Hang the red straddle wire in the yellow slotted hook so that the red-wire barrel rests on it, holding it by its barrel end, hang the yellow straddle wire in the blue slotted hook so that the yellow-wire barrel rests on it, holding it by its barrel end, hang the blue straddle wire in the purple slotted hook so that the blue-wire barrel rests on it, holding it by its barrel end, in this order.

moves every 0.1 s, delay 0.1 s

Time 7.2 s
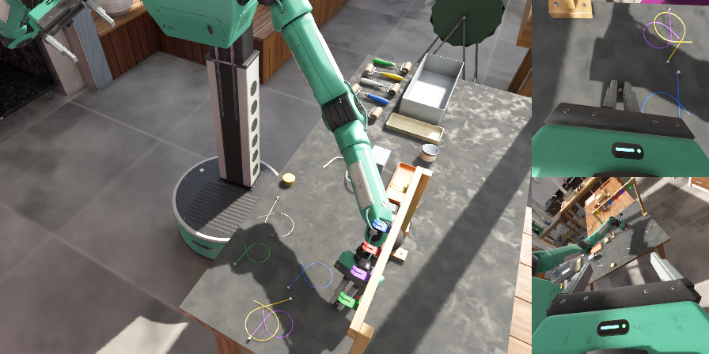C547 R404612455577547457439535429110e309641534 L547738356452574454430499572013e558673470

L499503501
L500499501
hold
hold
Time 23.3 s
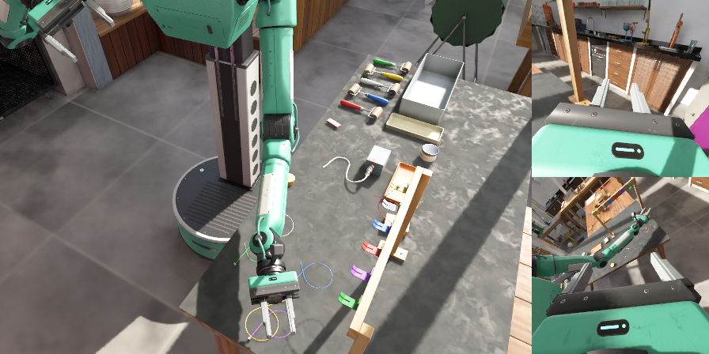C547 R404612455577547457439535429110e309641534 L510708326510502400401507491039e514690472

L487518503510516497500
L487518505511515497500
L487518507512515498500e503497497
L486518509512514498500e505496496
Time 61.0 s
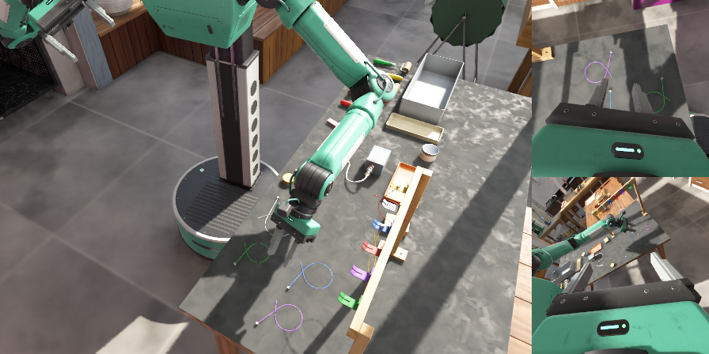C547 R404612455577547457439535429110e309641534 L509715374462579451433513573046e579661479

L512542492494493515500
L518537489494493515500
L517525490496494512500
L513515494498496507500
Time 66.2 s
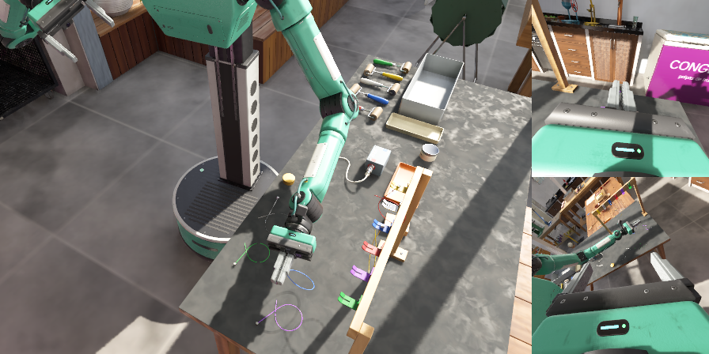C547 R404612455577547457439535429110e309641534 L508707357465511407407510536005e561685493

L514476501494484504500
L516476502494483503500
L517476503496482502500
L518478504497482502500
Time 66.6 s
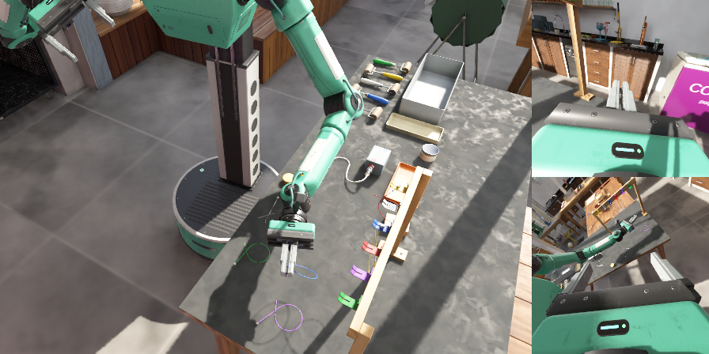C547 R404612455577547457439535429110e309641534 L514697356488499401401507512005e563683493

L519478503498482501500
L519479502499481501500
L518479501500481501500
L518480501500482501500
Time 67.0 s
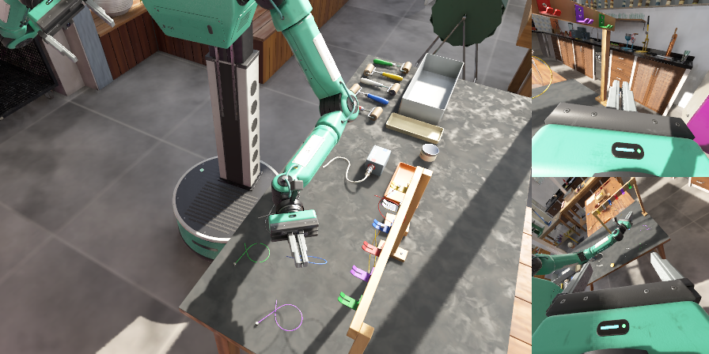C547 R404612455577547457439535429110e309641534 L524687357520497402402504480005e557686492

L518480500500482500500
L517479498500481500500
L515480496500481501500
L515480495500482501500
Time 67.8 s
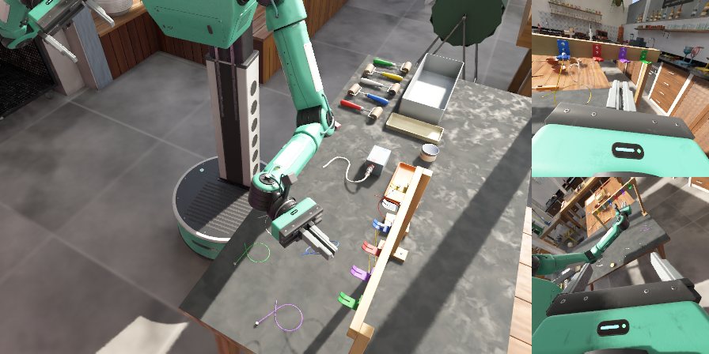C547 R404612455577547457439535429110e309641534 L537671353566499424425503434005e539688478

L506480484500482503500
L504481482500482503500
L502485486500487503500
L500489492500492502500
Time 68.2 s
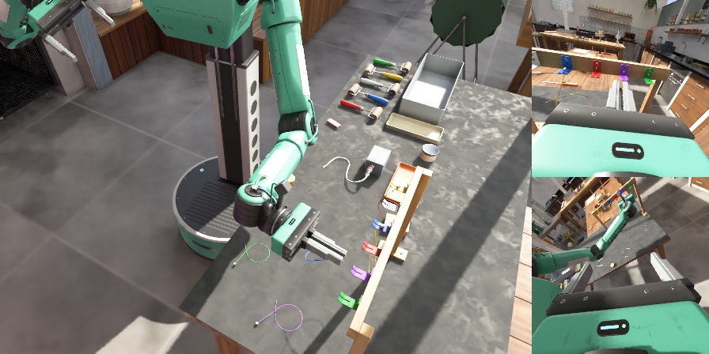C547 R404612455577547457439535429110e309641534 L540663345584502445445500416005e524681461

L501494498
hold
hold
L500499501
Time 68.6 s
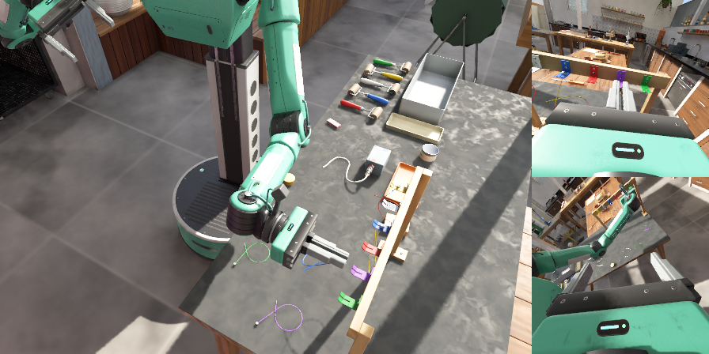C547 R404612456577547457439535429110e309641534 L540661343587504451451499413005e520677456

hold
hold
L503498499
L506497497
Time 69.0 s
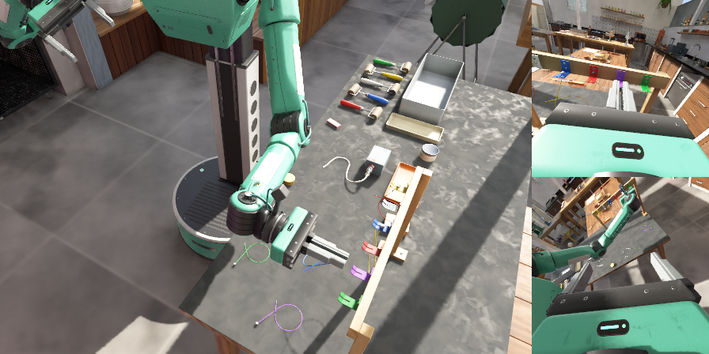C547 R404612455577547457439535429110e309641534 L540661343587504451451499413005e520677456

L508497496
L509498496
L510498496
L510499497
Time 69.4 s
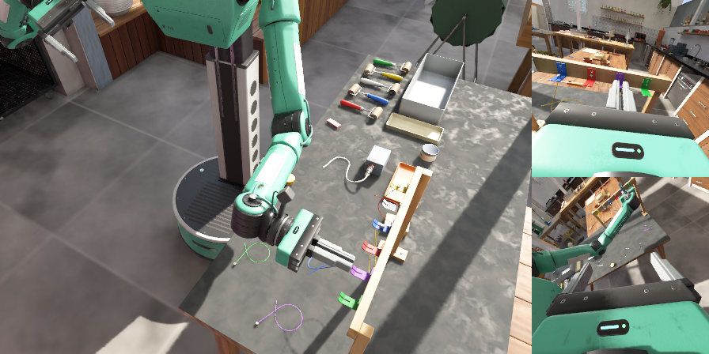C547 R404612455577547457439535429110e309641534 L543660340587504451451499413005e521675455

L509500497
L507501497
L505501498
L504501500
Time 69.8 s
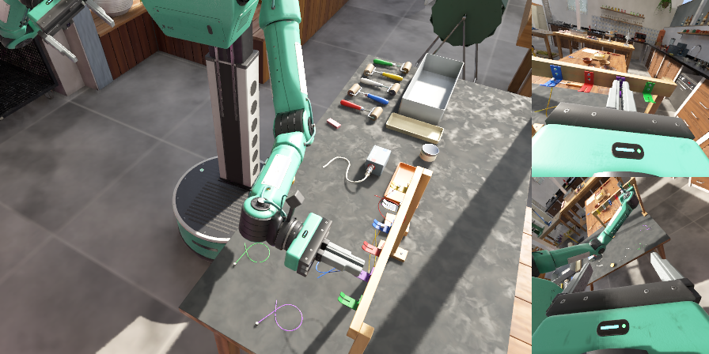C547 R404612455577547457439535429110e309641534 L546661338587504451451499413005e523674454

hold
hold
hold
hold
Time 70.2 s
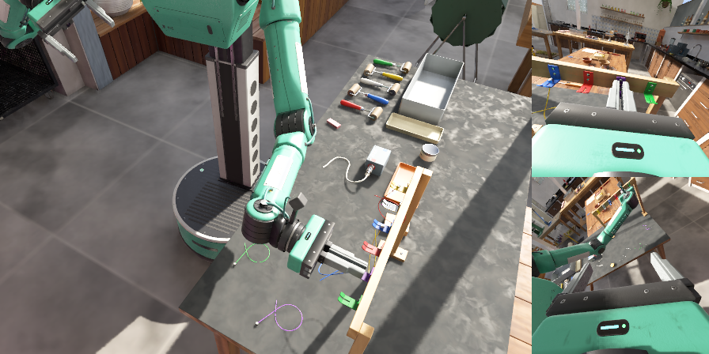C547 R404612455577547457439535429110e309641534 L547661338587504451451499413005e523674454

L500499501
hold
L500499502
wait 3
L500498501500500500510
L500498501500500500509
hold
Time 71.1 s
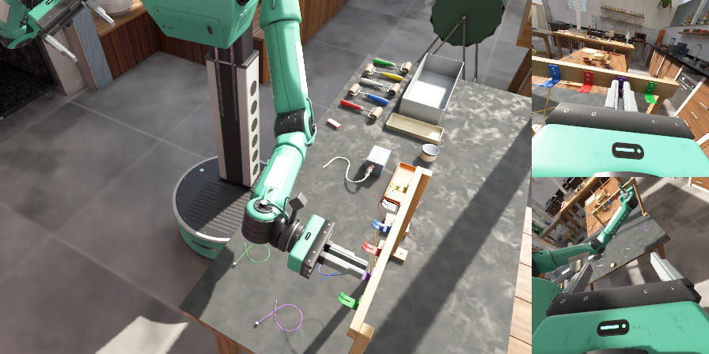C547 R404612455577547457439535429110e309641534 L547661338587504451451499413015e523674454

hold
L499498503
L496495504
L489491507
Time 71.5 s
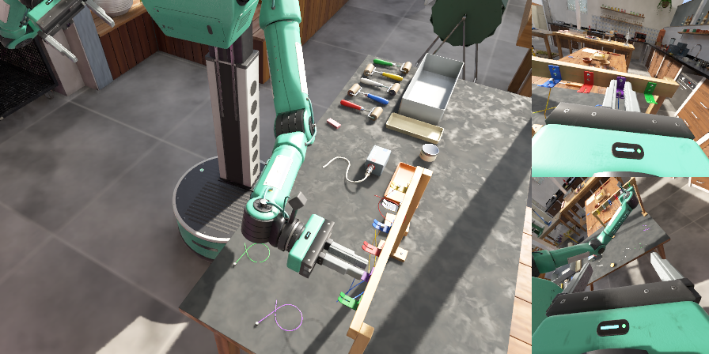C547 R404612455577547457439535429110e309641534 L547661338587504451451499413014e523674454

L481487511
L474485515501500502523
L469484518503500506500
L468484519505500510535
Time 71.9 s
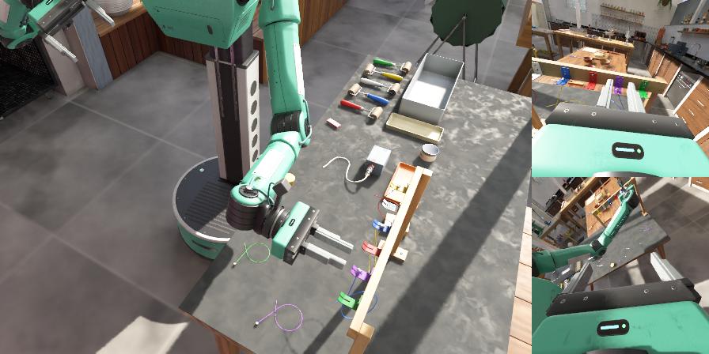C547 R404612455577547457439535429110e309641534 L538656343587507451451499413036e520676455

L469484518507500513500
L475487515508500513527
L483492511507500511500
L491495506504500508500
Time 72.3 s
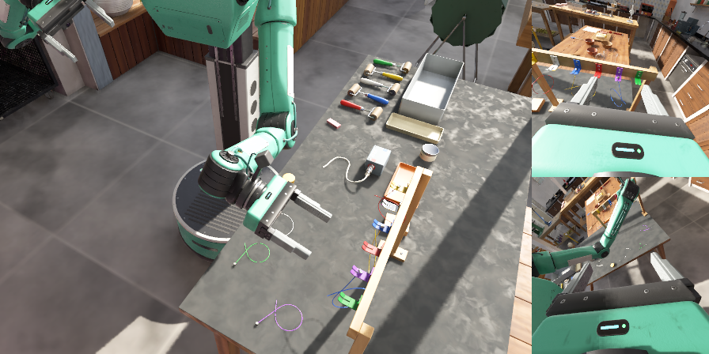C547 R404612455577547457439535429110e309641534 L526650350584528453451500413085e511676455

L498498503502500504500
L501499501
L501499501
hold
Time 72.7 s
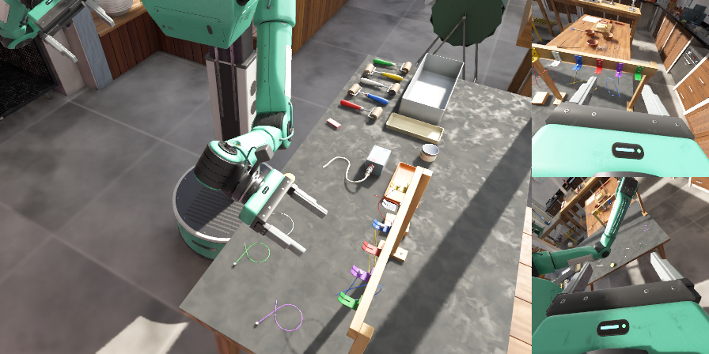C547 R404612455577547457439535429110e309641534 L525650351582533453451500413085e508675454

hold
hold
hold
hold
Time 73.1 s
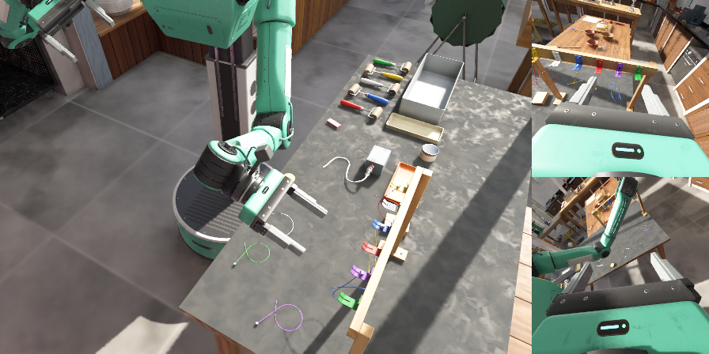C547 R404612455577547457439535429110e309641534 L525650351582533453451500413085e508675454

hold
hold
hold
hold
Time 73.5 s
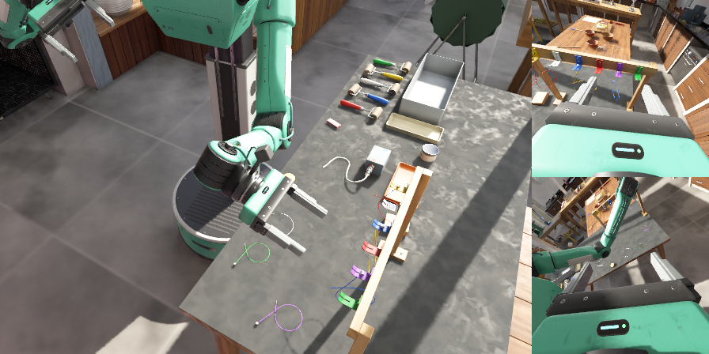C547 R404612455577547457439535429110e309641534 L525650351582533453451500413085e508675454

hold
hold
hold
hold
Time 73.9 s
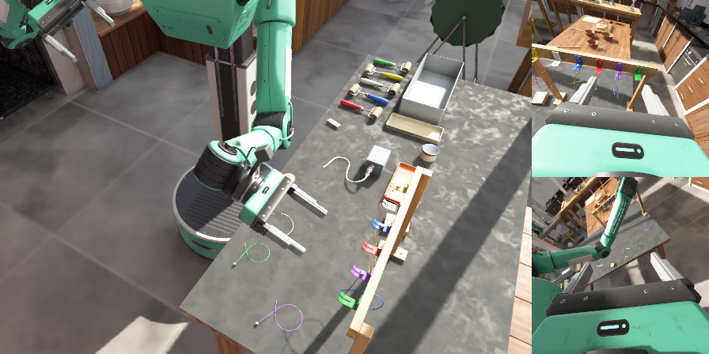C547 R404612455577547457439535429110e309641534 L525650351582533453451500413085e508675454

hold
hold
hold
hold
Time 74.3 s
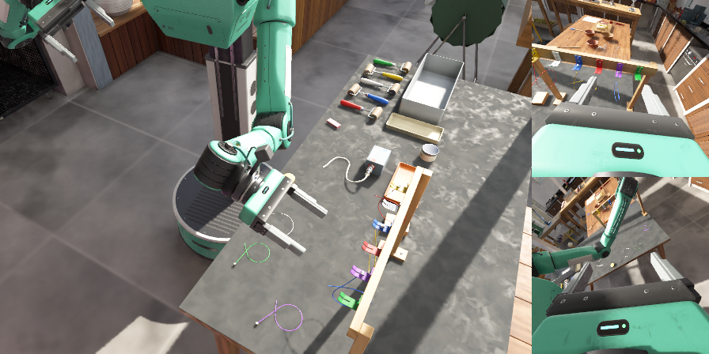C547 R404612455577547457439535429110e309641534 L525650351582533453451500413085e508675454

hold
hold
hold
hold
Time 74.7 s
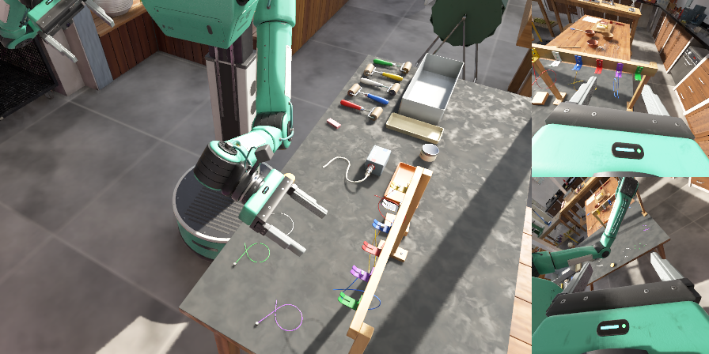C547 R404612455577547457439535429110e309641534 L525650351582533453451500413085e508675454

hold
hold
hold
hold
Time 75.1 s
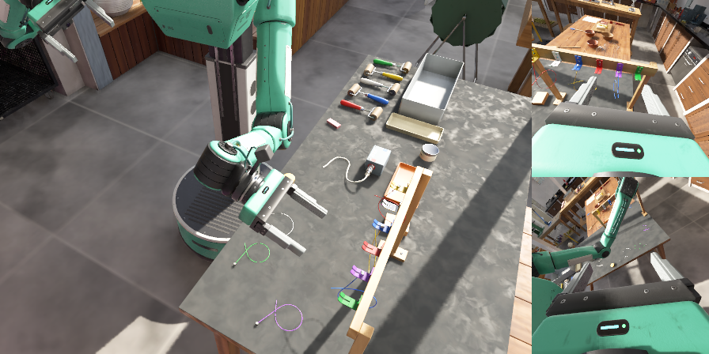C547 R404612455577547457439535429110e309641534 L525650351582533453451500413085e508675454

hold
hold
hold
hold
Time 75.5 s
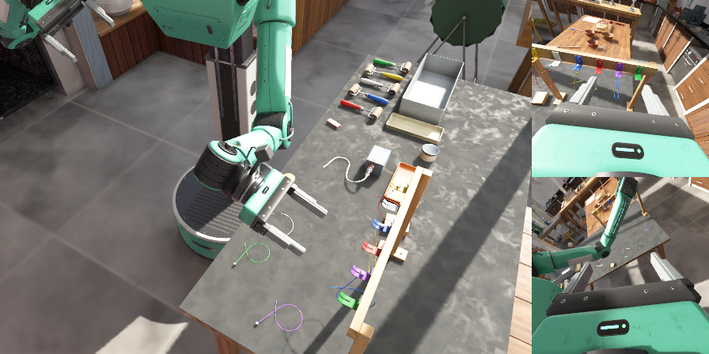C547 R404612455577547457439535429110e309641534 L525650351582533453451500413085e508675454

hold
hold
hold
hold
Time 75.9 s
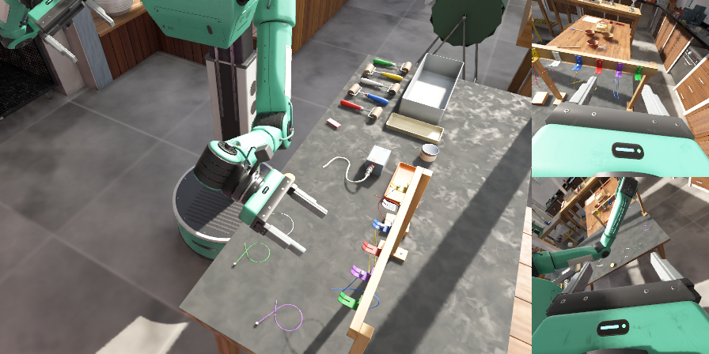C547 R404612455577547457439535429110e309641534 L525650351582533453451500413085e508675454

hold
hold
hold
hold
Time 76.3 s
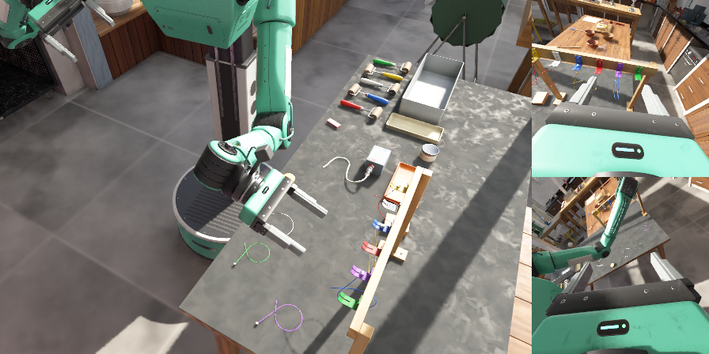C547 R404612455577547457439535429110e309641534 L525650351582533453451500413085e508675454

hold
hold
hold
hold
hold
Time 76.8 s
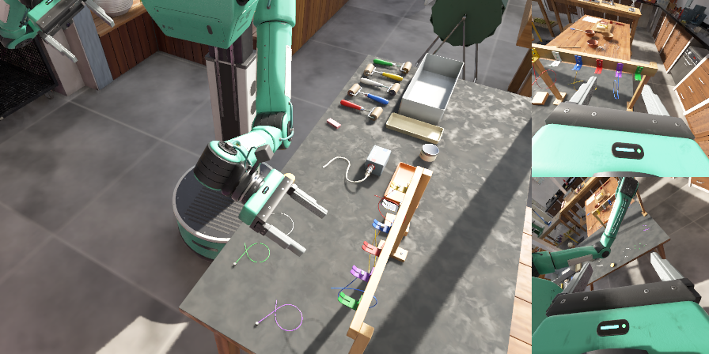C547 R404612455577547457439535429110e309641534 L525650351582533453451500413085e508675454

hold
hold
hold
hold
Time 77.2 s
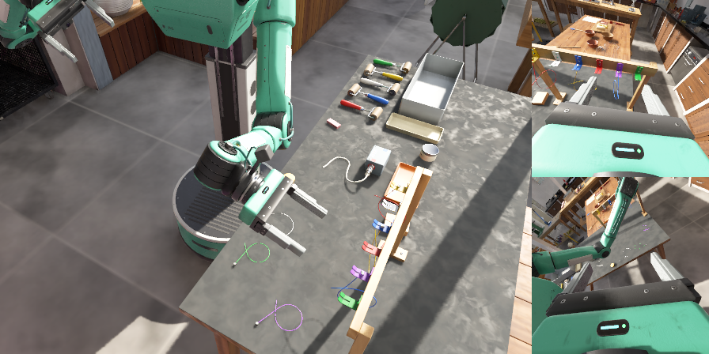C547 R404612455577547457439535429110e309641534 L525650351582533453451500413085e508675454

hold
hold
hold
